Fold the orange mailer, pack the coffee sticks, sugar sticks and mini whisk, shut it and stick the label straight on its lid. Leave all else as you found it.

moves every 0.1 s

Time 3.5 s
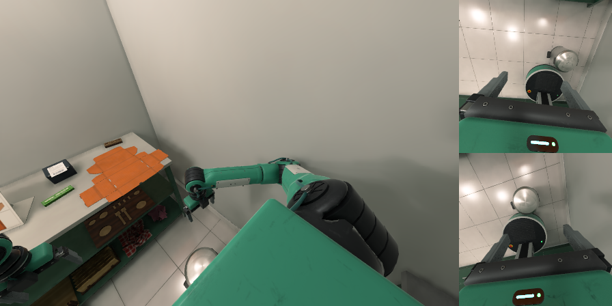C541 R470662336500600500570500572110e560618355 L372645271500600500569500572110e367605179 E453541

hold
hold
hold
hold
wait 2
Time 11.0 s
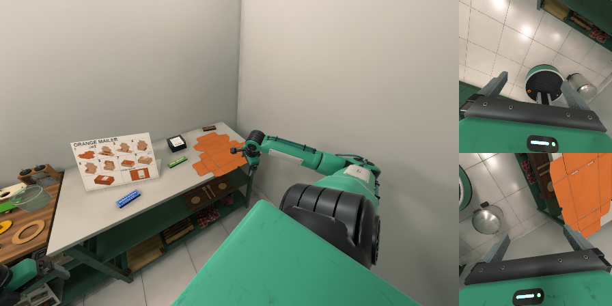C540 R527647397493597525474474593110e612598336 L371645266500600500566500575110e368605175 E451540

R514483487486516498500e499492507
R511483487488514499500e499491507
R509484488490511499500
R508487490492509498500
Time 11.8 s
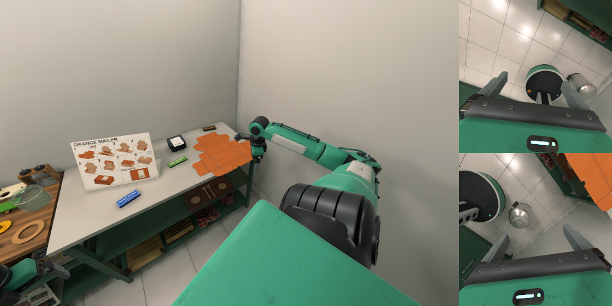C540 R534637390500600500501500600110e612595338 L371645266500600500566500575110e368605175 E451540

R500498498
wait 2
R500499499
hold
R500498498
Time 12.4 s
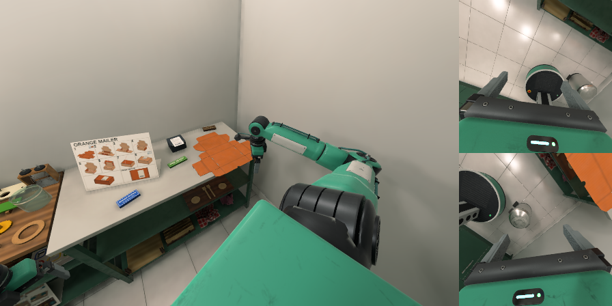C540 R534637390500600500501500600110e612595338 L371645266500600500566500575110e368605175 E451540

hold
hold
hold
B503499502
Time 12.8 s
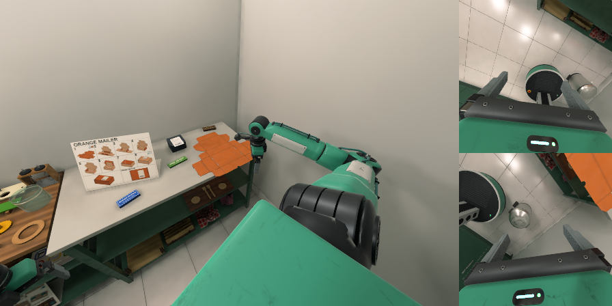C540 R534637390500600500501500600110e612595338 L371645266500600500566500575110e368605175 E451540

B510496507
B519493513
B528490519
B537487524
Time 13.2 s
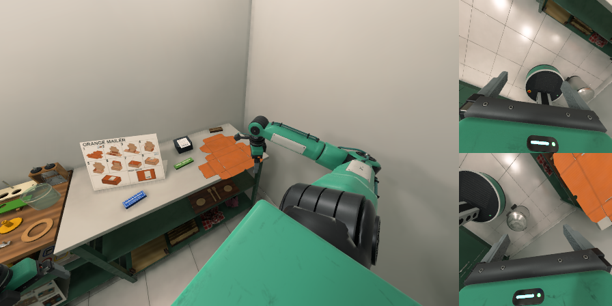C540 R533636390500600500501500600110e613594337 L370645267500600500566500575110e368605175 E451540

B544485528
B549483532
B554481536
R501498497 B557480538
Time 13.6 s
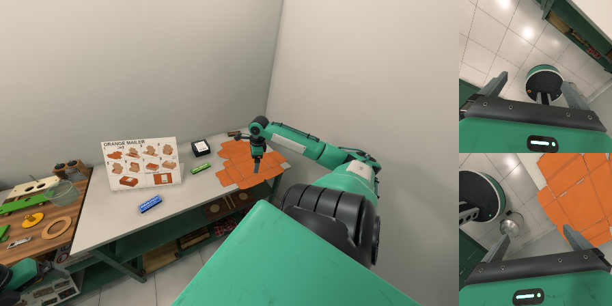C540 R534636390500600500501500600110e614595334 L370645267500600500566500575110e369605174 E451540

B558480539
B558481539
B558481538
B554482535
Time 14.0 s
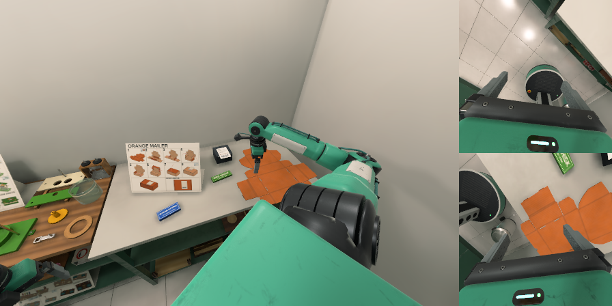C540 R534637389500600500501500600110e615595333 L371645266500600500567500575110e369605173 E451540

B550483533
B543485529
R502498497500500500500 B536487524
R501498497 B528490518
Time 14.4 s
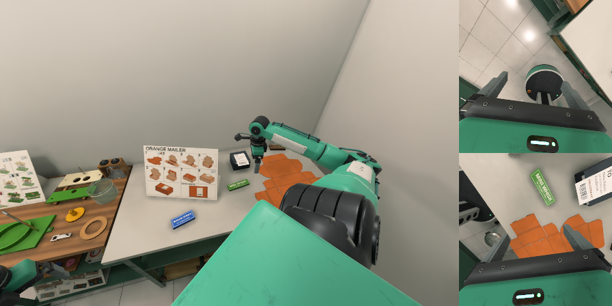C540 R535637389500600500501500600110e614595334 L371645266500600500567500575110e369605173 E451540

B520493513
B510496507
B504495503
B504486500
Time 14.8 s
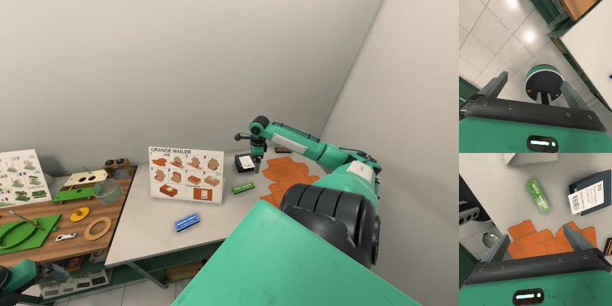C540 R535636389500600500501500600110e612595338 L371645266500600500566500575110e369605174 E451540

B508473499
B512460500
B514450500
B516446499
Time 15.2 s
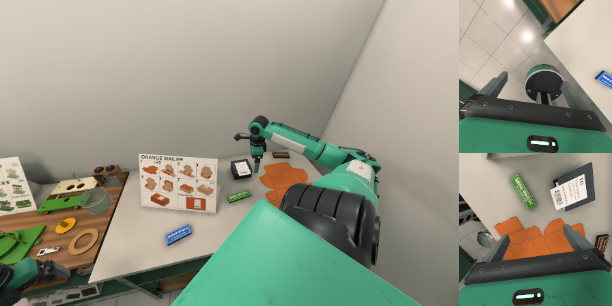C540 R534637390500600500501500600110e611594336 L371645267500600500566500575110e367605172 E451540

B516446499
R501497495 B514451500
B512459500
B509471500
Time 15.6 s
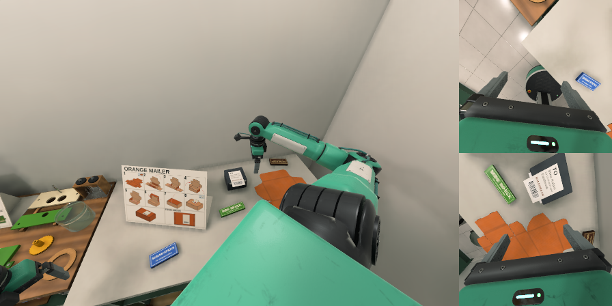C540 R534637389500600500501500600110e610595335 L370645266500600500567500575110e367605171 E451540

B505485500
hold
hold
hold
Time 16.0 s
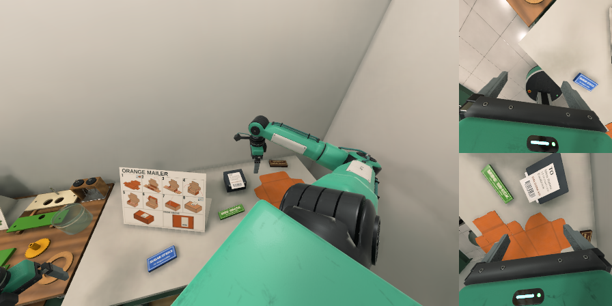C540 R534636389500600500501500600110e612595339 L371645266500600500566500575110e369605174 E451540

hold
hold
hold
hold
